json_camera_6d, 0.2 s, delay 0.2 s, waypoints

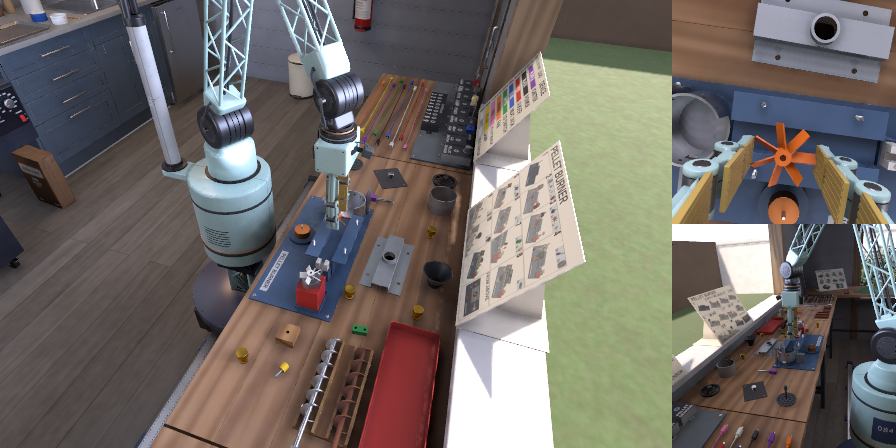R 4 -32 1097, 0 75 66, -31 63 -72, 68. Base. Camera 823, 3 -75 -66
{"arm": {"position": [0.004, -0.032, 1.097], "rotation": [0.952, 0.205, -0.226, -0.305, 0.628, -0.716], "gripper": 0.068}, "base": [0.000, 0.000, 0.000]}

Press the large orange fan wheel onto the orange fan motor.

{"arm": {"position": [-0.052, -0.036, 1.105], "rotation": [0.947, 0.238, -0.217, -0.321, 0.623, -0.714], "gripper": 0.059}, "base": [0.000, 0.000, 0.000]}
